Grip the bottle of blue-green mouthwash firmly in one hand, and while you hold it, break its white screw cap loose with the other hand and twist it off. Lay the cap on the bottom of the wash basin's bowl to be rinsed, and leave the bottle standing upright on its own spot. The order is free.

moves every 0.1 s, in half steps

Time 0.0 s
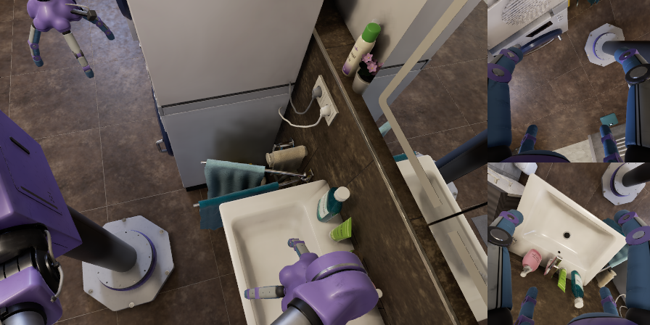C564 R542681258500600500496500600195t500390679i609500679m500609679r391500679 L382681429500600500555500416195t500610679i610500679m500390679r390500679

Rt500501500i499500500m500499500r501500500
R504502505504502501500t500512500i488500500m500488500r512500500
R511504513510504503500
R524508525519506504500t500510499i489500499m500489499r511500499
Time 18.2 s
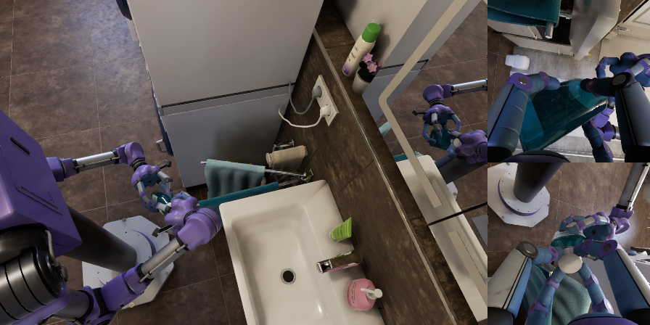C564 R454772330453579539528471592033t500474678i529496678m507527678r476503677 L439797344559501419566442548063t500541677i539504677m498459678r461492677

R503496500548420461500 Lt498471486
R503498500548420461500i460505473m490458471 Lt498471486
R501498498549418459500 Lt498471486m523540476
R501496498548418461500 Lt498471486
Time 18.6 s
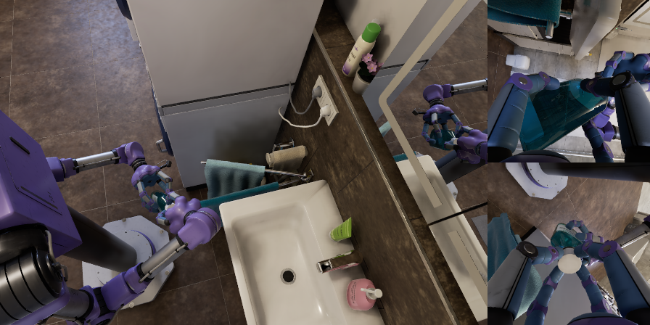C564 R454772330453579539464442573033t500475678i528499678m503527679r474501677 L439797344559501419566442547063t500541677i539504677m498459678r461493677

R503496500548420461500 Lt498471486
R502498501547422462500 Lt498471486
R501498498545422461500 Lt498471486
R501496498545422461500 Lt498471486
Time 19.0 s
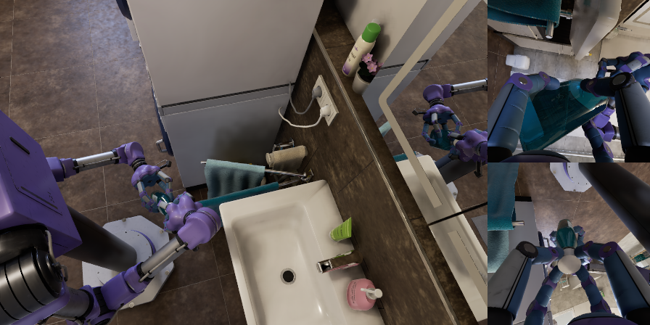C564 R454772330453579539419444517033t500475677i527500677m501528679r473500677 L439797344559501419566442548063t500541677i539504677m498459678r461493677

R501498498547422462500 Lt498471486
R503498500546424464500 Lt498471486
R503498500546424464500 Lt498471486
R501496498545422461500i463501475m496456469r539503475 Lt498471486
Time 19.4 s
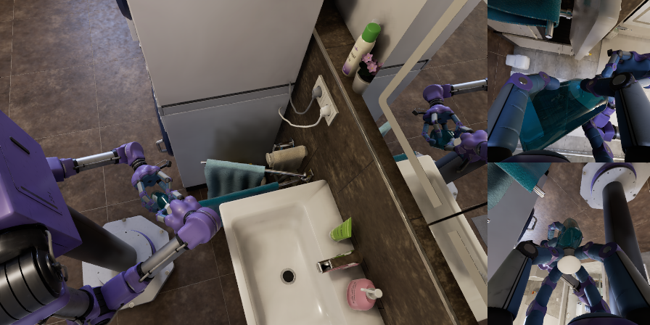C564 R454772330453579539416472454033t500475677i526501677m500528679r473499678 L439797344559501419566442547063t500541677i539504677m498459678r461492677

R501496498545422461500 Lt498471486
R501496498547424462500 Lt498471486
R503498500547424462500 Lt498471486
R501498498545424461500 Lt498471486
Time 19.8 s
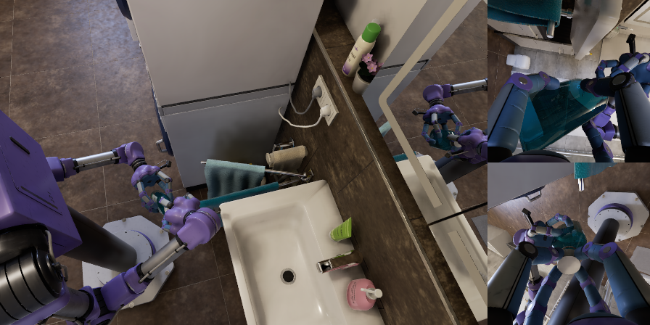C564 R454772329454580539446510416033t500475677i526501677m499528679r472499678 L439798344559501419566441547062t500541677i539504677m498459678r461492677

R500500500543428465500t501526484i464501476m498456469r540504474 Lt498472486
R500500500540434469500 Lt498472486
R500500500530448475500 Lt498472486
R500500500521462481500 Lt498472487
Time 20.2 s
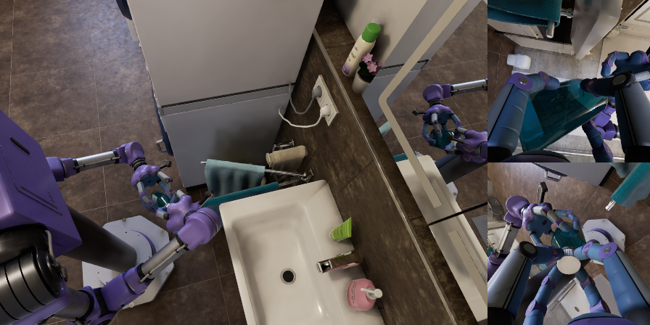C564 R454772329454579539503546411033t500475677i526501677m499528679r472499678 L439798344558502419566441546062t500541677i539504677m498459678r461492677

R501498498513480489500 Lt498472487
R502494497m498456468r540505473 Lt498472486
R504492495t500525485i466500478m498458470r538506475 Lt498472486
R505492496t500519489i474500484m498464477r531506482 Lt498472486
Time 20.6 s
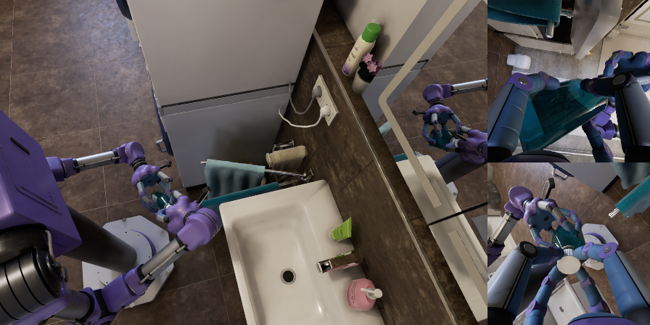C564 R454771329454580539513550414033t500475677i526501677m500528679r472499678 L439798344558502419566441546062t500541677i539504677m498459678r461492677

R505494496t500518490i475501486m498466479r529506484 Lt498472486
Rm497465478 Lt498472486
Lt498472486
Lt498472486
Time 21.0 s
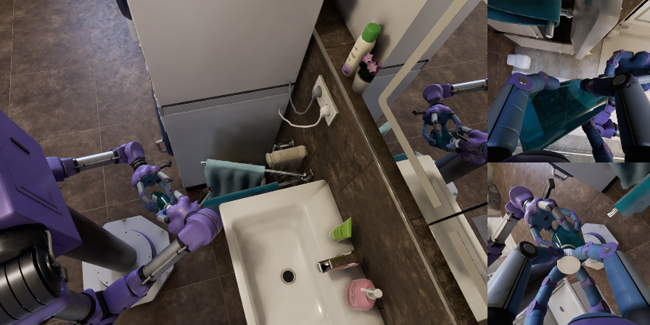C564 R455770328454580539513550414034t500475677i526501677m500528679r472500678 L439798344558502419566441546062t500541677i539504677m498459678r461492677

Lt498472486
R501498498 Lt498472486m523540475
R505492496i475501486m497464477 Lt498472486
R516484492497502500500 Lt498472486
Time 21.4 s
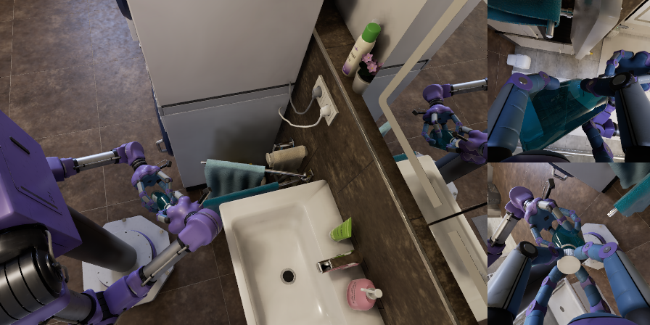C564 R455769328454580539513550414034t500475677i526501677m500528679r472500678 L439798344558502419566441546062t500541677i539504677m498459678r461492677

R532474486493510500500 Lt498472487
R551468480487522501500 L499500502500498497500t498472487
R572462476480536500500 L496504502499494492500t498472487
R592460473474548501500t500521489i471501483m498460473r533506480 L492512504496488485500t498472486
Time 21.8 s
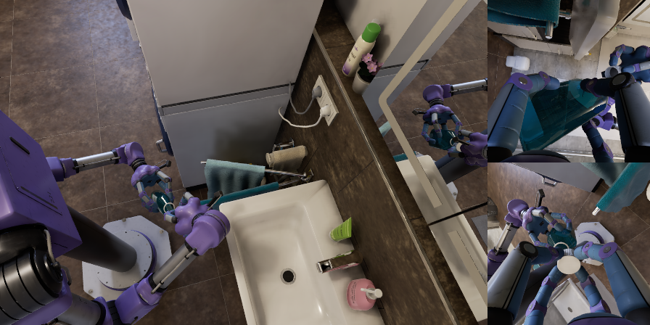C564 R466763324460583538499542409034t500475677i526501677m500528679r472500678 L439798344560500420564439548062t500541677i539504677m498459678r461492677

R607460472470558500500t500523486i468501480m498457469r537506476 L487522508496480475500t498472486
R614466469469566502500t500526484i464501477m498453465r540506473 L482530511495470466500t498472487
R617474469470570500500 L477534515495458459500t498472487
R618486467472572502500m497455467r540506473 L473538520497448460500t498472487
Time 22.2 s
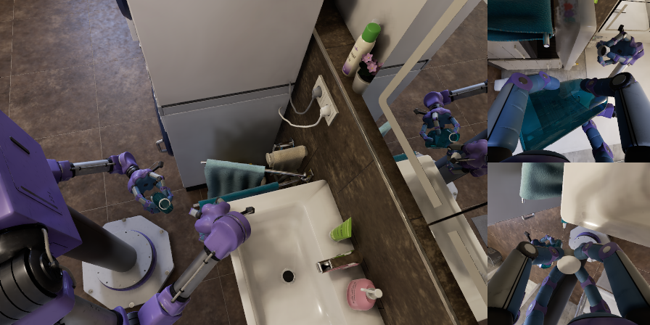C564 R490756317475591534456521413033t500475677i526500677m500528679r472500678 L435803347573481434537430561062t500541677i539504677m498459678r461492677

R619494465474574501500 L474538523499440464500t498472486
R619506463474574501500 L474536523500438470500t498472486
R615518460474576501500 L476530520502442477500t498472487
R609534458473578503500 L479524515502452487500t498472487
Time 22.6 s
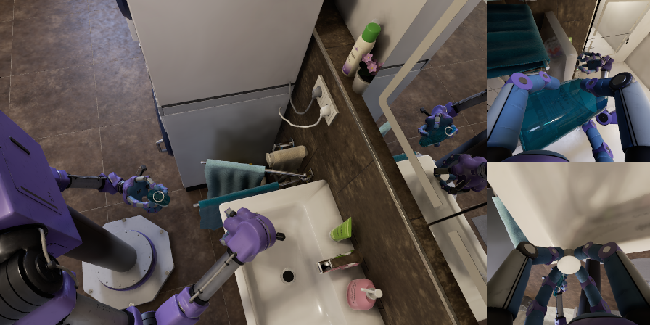C564 R516756309490596526416506446033t500475677i526500677m500528679r472500678 L430810353587462469492426567062t500541677i539504677m498459678r461492677

R603548454473580503500 L487514508500468493500t498472487
R592562451473578500500 L492508504501482496500t498472487
R577574452473574500500 L498502503501492498500t498472487
R559582456476566500500 Lt498472486
